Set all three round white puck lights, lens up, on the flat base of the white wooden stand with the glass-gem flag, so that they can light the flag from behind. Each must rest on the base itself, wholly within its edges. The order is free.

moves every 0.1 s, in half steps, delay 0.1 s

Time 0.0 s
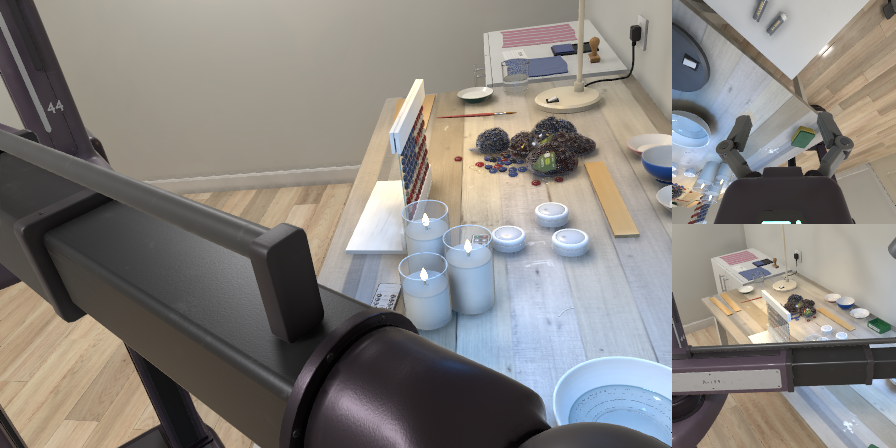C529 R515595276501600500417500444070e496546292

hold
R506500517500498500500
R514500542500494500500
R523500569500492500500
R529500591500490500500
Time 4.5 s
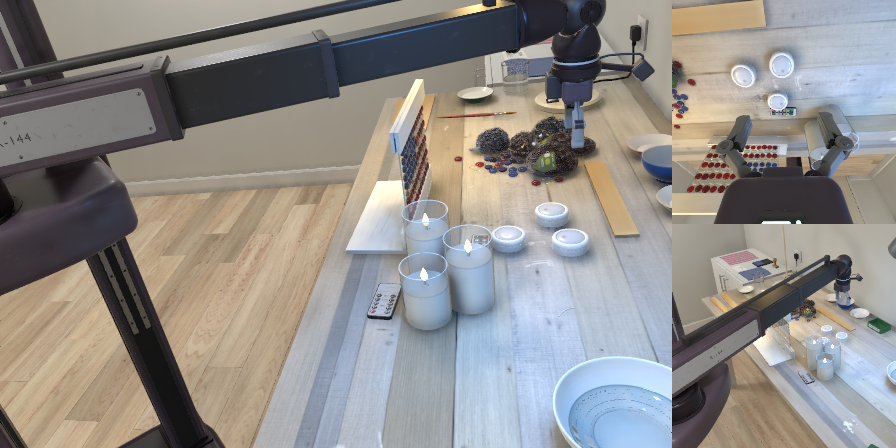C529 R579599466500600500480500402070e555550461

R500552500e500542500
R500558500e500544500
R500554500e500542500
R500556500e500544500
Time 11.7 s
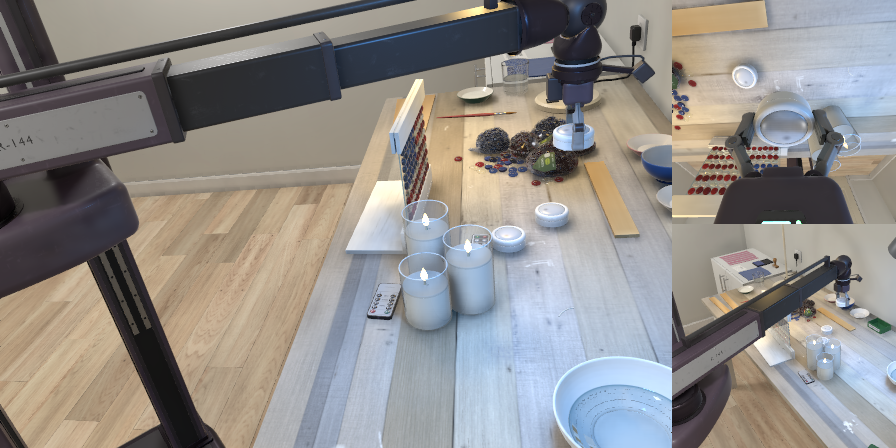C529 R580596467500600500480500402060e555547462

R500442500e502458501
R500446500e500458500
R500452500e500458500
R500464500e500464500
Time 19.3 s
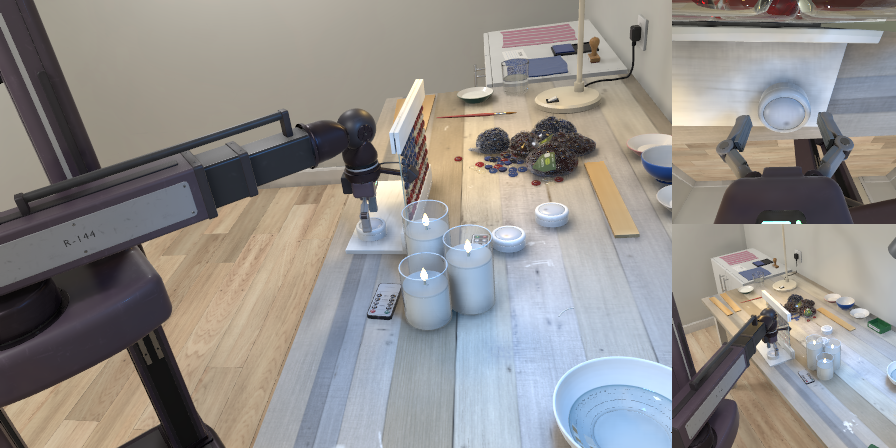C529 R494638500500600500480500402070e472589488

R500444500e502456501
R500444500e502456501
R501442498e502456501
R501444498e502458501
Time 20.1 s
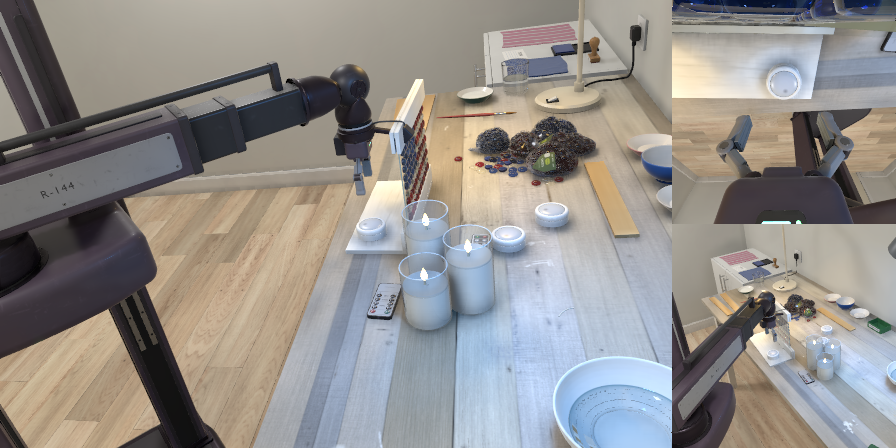C529 R494618500500600500480500402070e472569488

R500442500e501456503
R500444500e502456501
R500444500e502458501
R500442500e502456501
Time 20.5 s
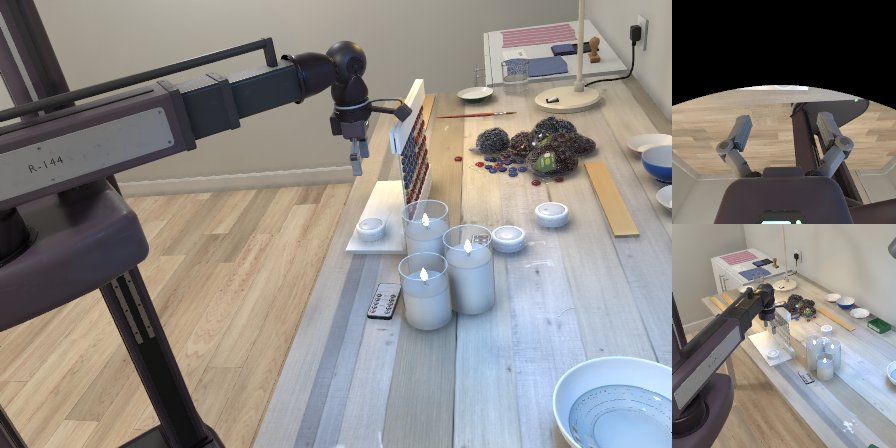C529 R494608500500600500480500402070e472559488

R501444498e502458501
R501444498e502456501
R500444500e501458503
R500444500e501458503
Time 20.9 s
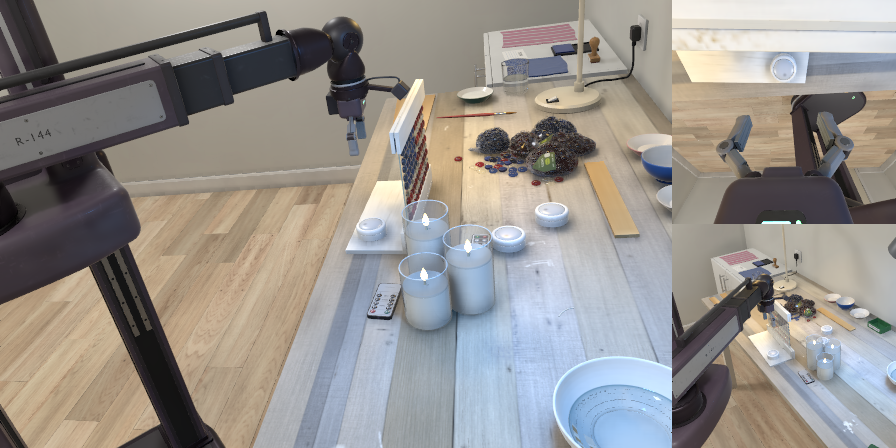C529 R494598500500600500480500402070e472549488

R500444500e501458503
R500444500e502458501
R500450500e502458501
R500458500e502458501
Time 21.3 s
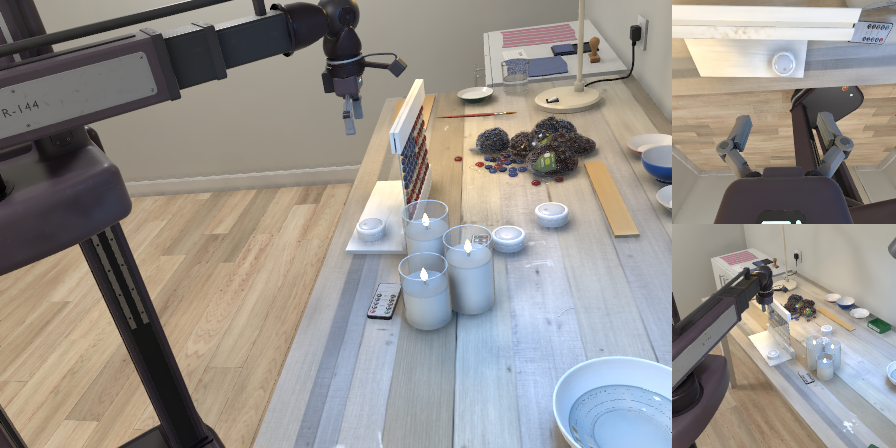C529 R494588500500600500480500402070e472539488

R501472498e502472501
R501486498e502486501
hold
hold
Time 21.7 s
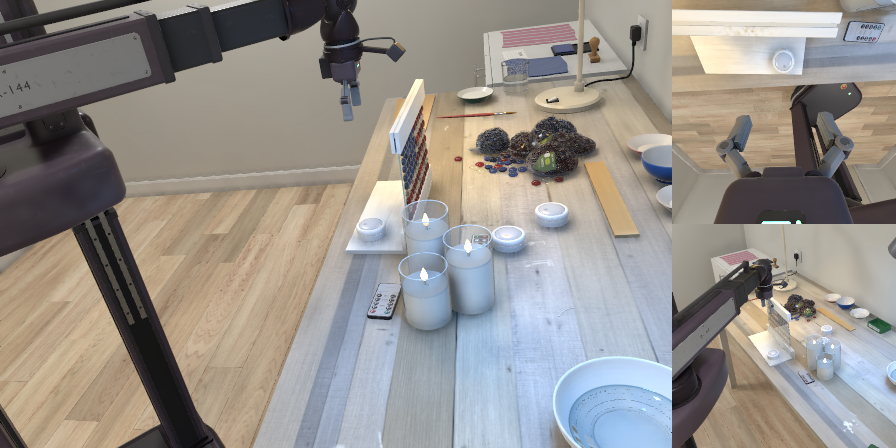C529 R494584500500600500480500402070e472535488

hold
hold
R527500491500504500500
R555500480500510500500
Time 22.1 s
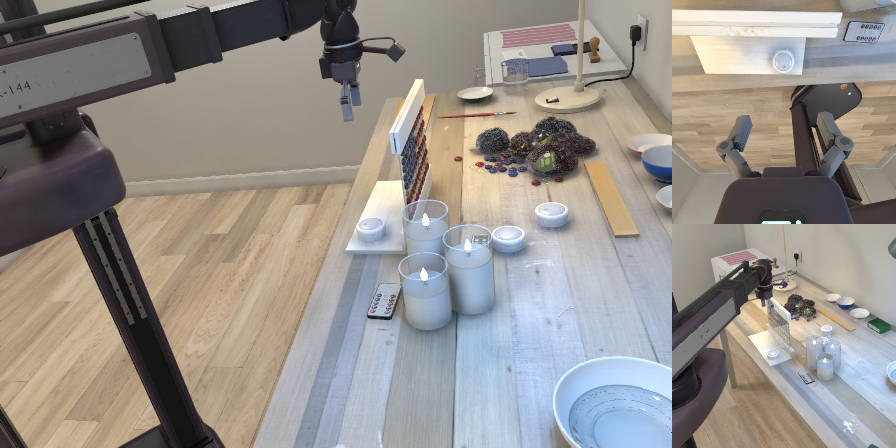C529 R494584500500600500480500402070e472535488

R578500470500514500500
R590500466500514500500
R602500462500516500500
R608500460498518499500
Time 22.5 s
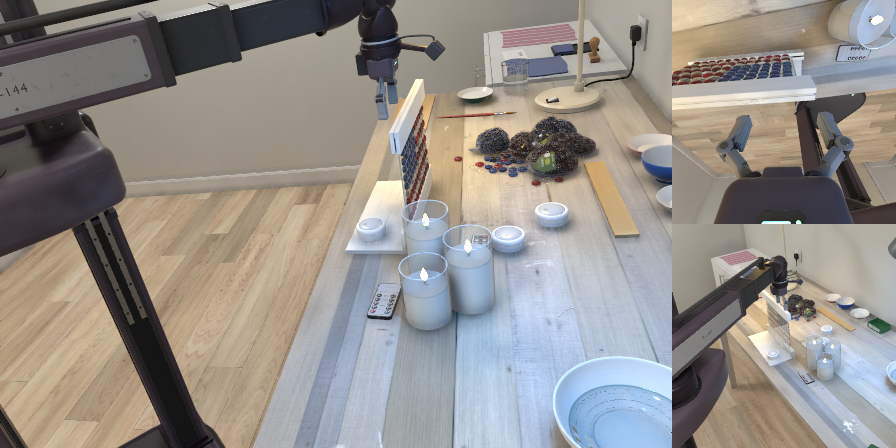C529 R515584492500600500468500405070e492535482

R608500458498518499500
R605500461500516500500
R603500460500516500500
R601500462499516497500
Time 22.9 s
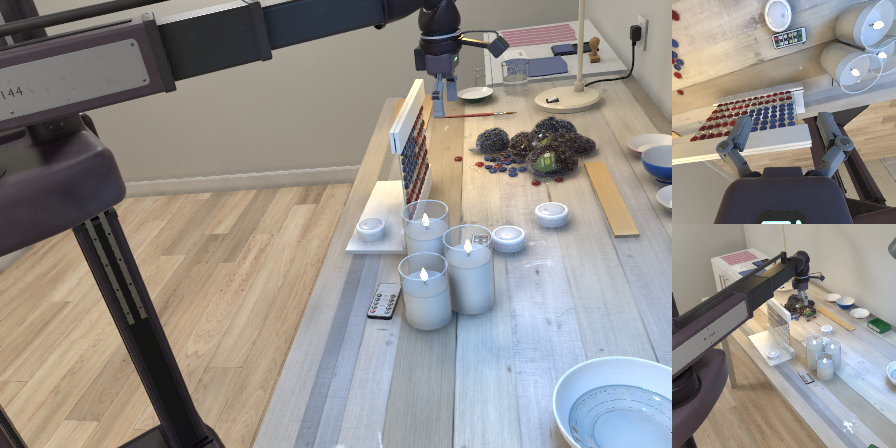C529 R539584483499600500456500410070e515535475

R582500470499514497500
R568500475500512500500
R545500483500508500500
R525500490
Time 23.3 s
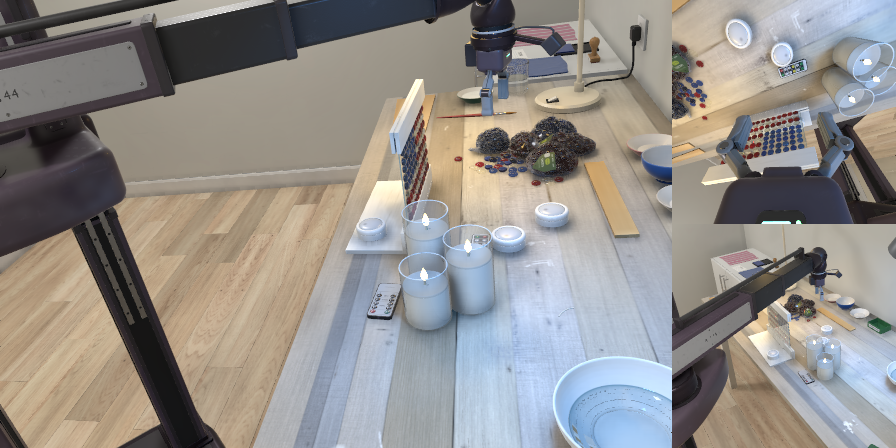C529 R554584477499600500448500415070e530535471

R510500495
hold
hold
hold
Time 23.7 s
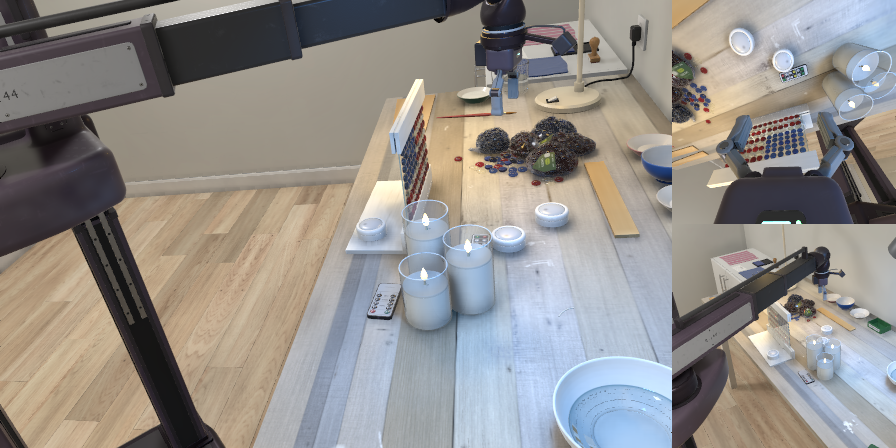C529 R556584477500600500448500415070e531535470

R500502500
R500510500e499510502
R500520500e500520500
R500530500e498530499
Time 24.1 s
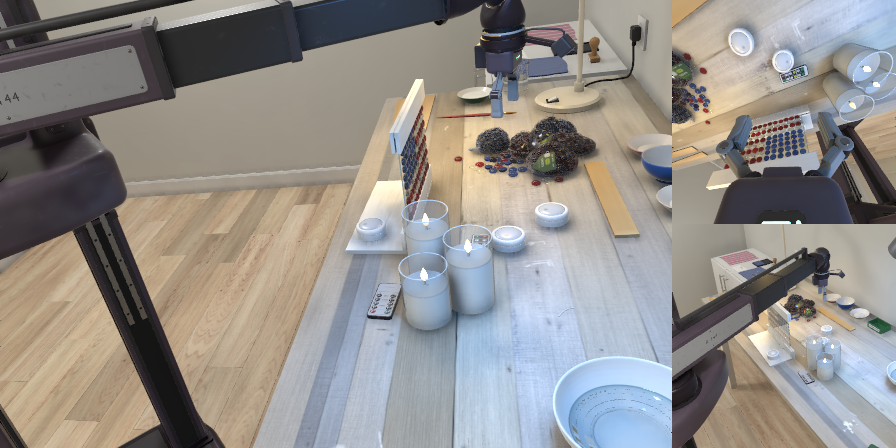C529 R556586477500600500448500415070e531537470

R500540500e500538500
R500548500e500544500
R500556500e500544500
R500554500e500544500
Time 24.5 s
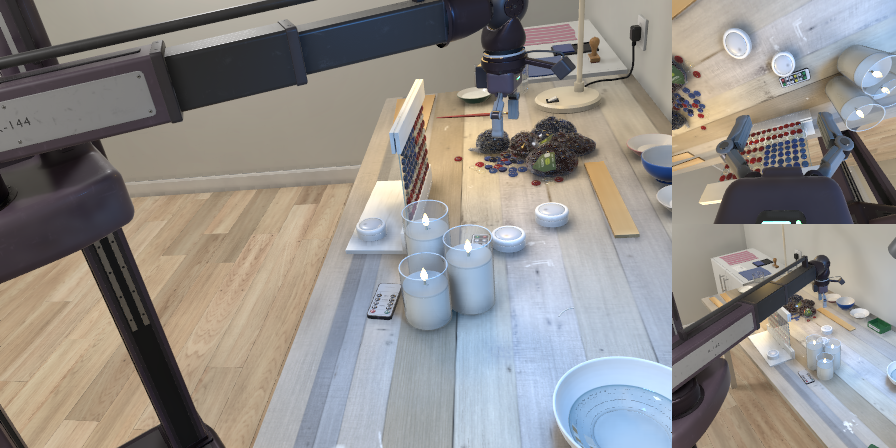C529 R556596477500600500448500415070e531547470

R500556500e500544500
R500558500e500544500
R500556500e500542500
R500556500e500542500
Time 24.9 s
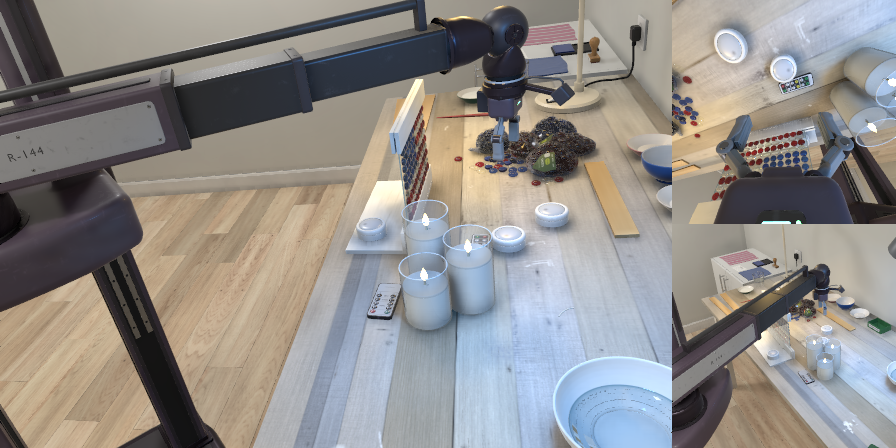C529 R556606477500600500448500415070e531557470

R500556500e500542500
R500554500e500542500
R500558500e500544500
R501556498e500542500
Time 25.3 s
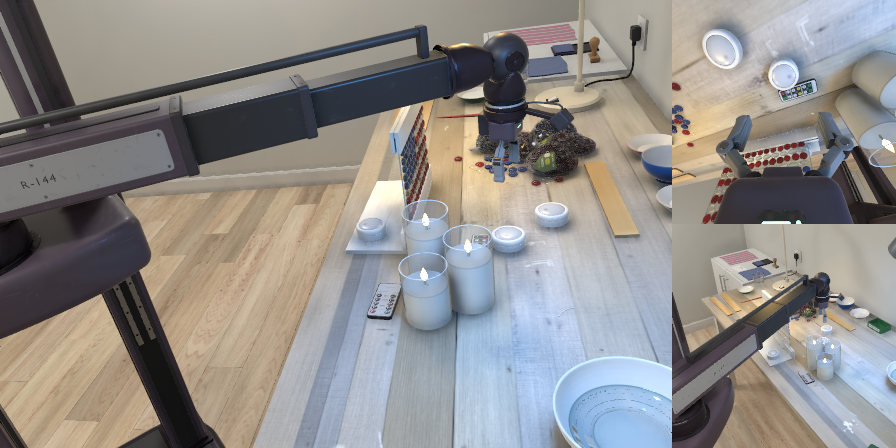C529 R556614477500600500448500415070e531564470

R501556498e500542500
R500556500e500542500
R500556500e500542500
R500556500e500542500
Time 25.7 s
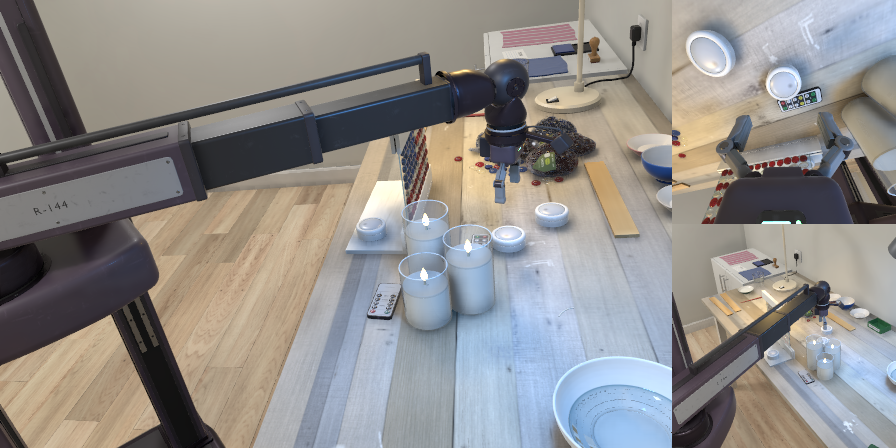C529 R556626477500600500448500415070e531577470

R500556500e498542499
R500554500e500542500
R500548500e500542500
R500538500e500538500
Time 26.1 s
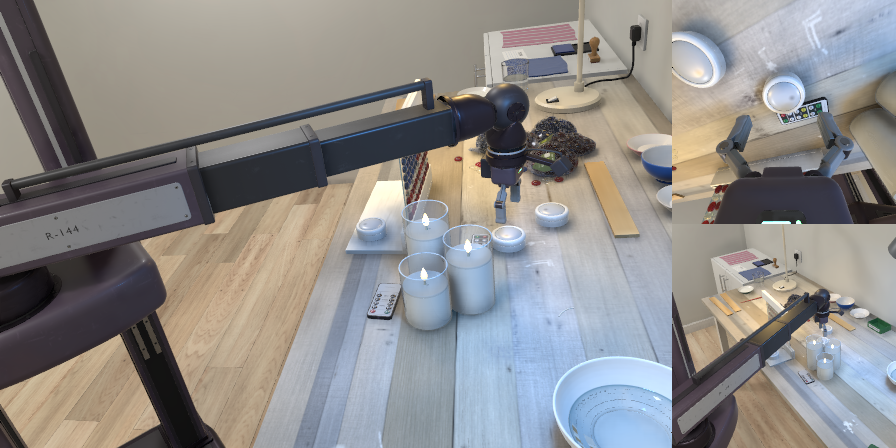C529 R556636477500600500448500415070e531587470

R500524500e500524500
hold
hold
hold
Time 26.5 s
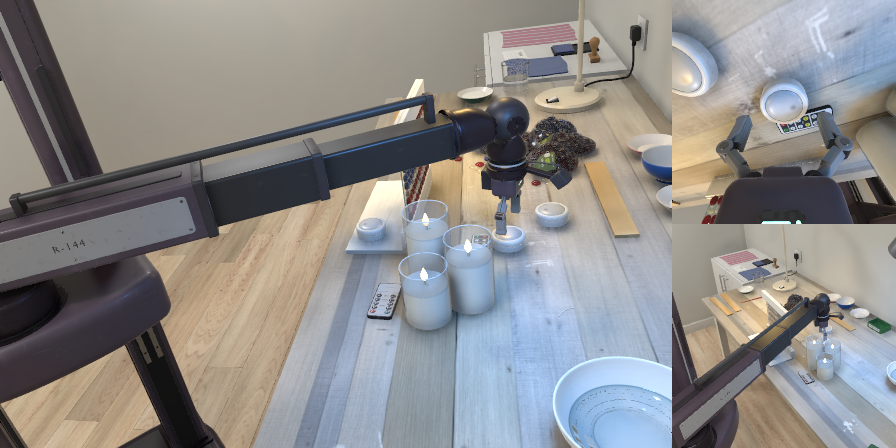C529 R556639477500600500448500415070e531590470

hold
hold
R500510500e498510499
R500526500e498526499
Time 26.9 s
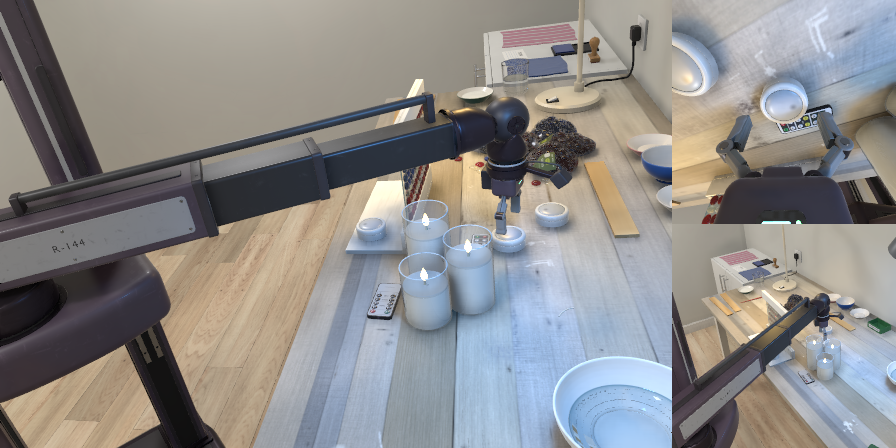C529 R556639477500600500448500415070e531590470

R500540500e498538499
R500544500e498544499
R500536500e500536500
R500520500e500520500
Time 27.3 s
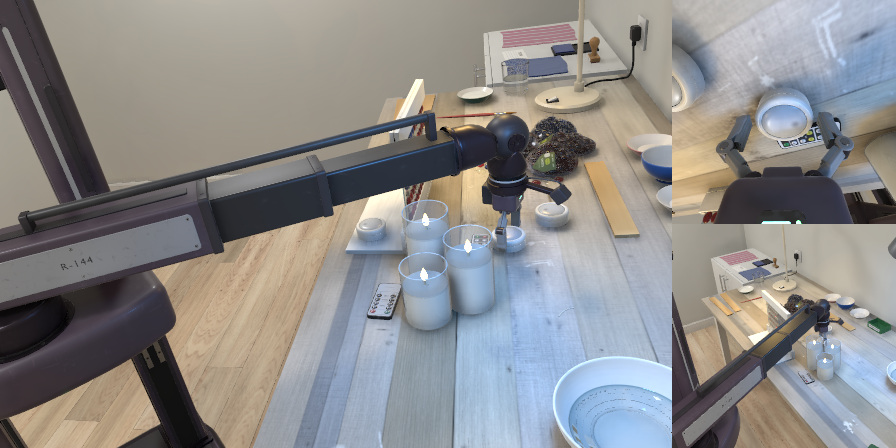C529 R556648477500600500448500415070e531599471

hold
hold
hold
hold
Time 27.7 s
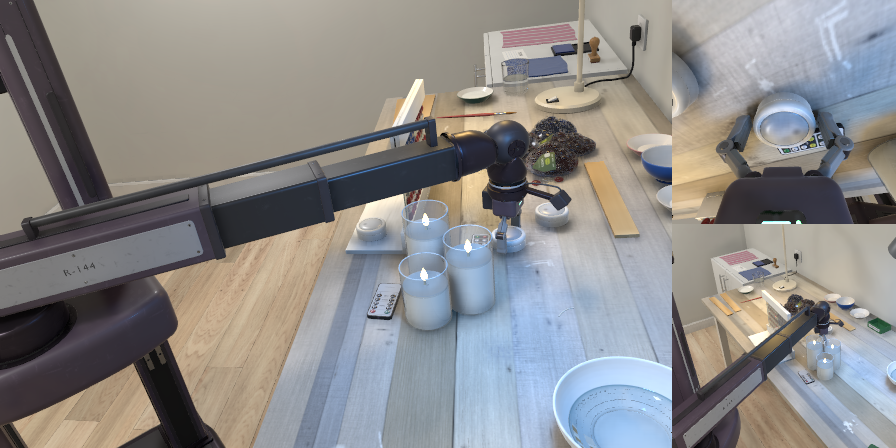C529 R556649477500600500448500415070e531600471

R501500498500500500460
R501500498500500500460
R500500500500500500460
R500500500500500500460
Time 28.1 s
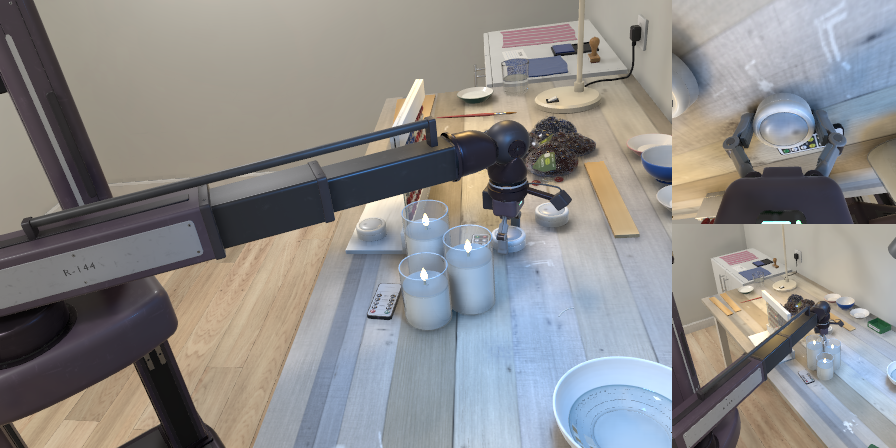C529 R556649477500600500448500415059e531600470

R500500500500500500490
R500500500500500500490
R500500500500500500490
hold
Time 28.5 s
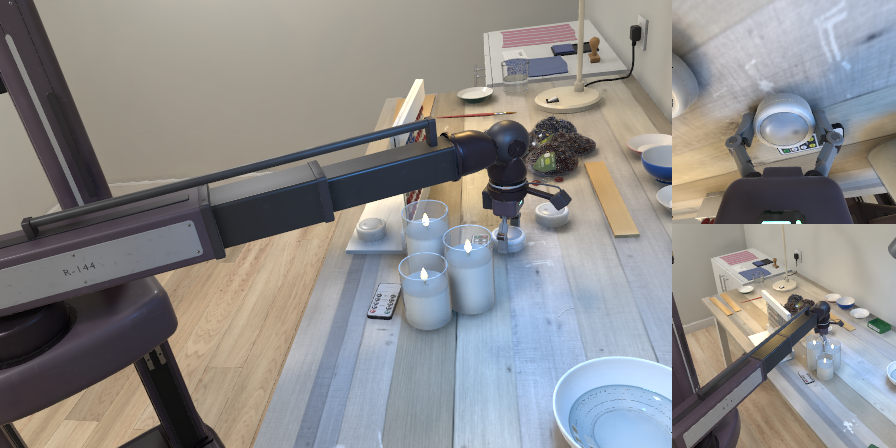C529 R556649477500600500448500415059e531600470

hold
hold
hold
hold
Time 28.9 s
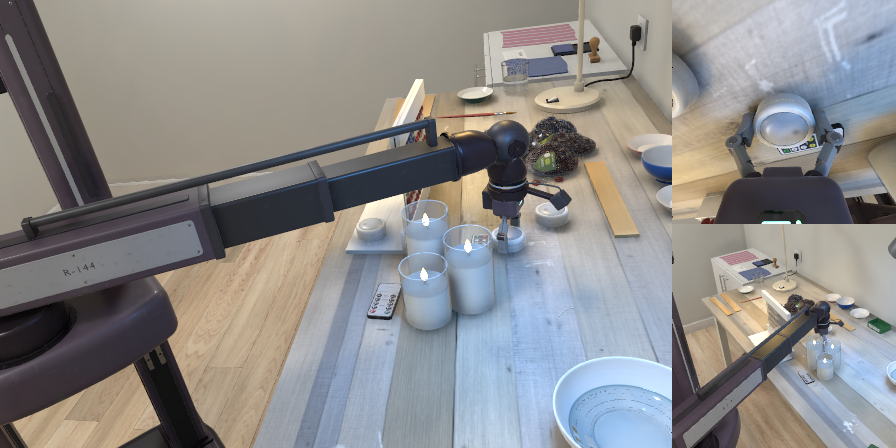C529 R556649477500600500448500415059e531600470

R500494500
R500486500e500486500
R500476500e500476500
R500468500e500468500
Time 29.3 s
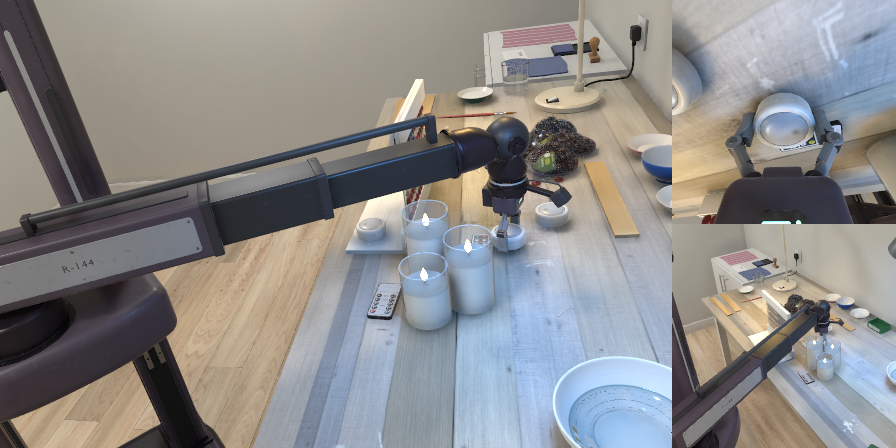C529 R556646477500600500448500415059e531597470

R500460500e500462500
R498452499e500458500
R498444499e500456500
R500442500e500458500
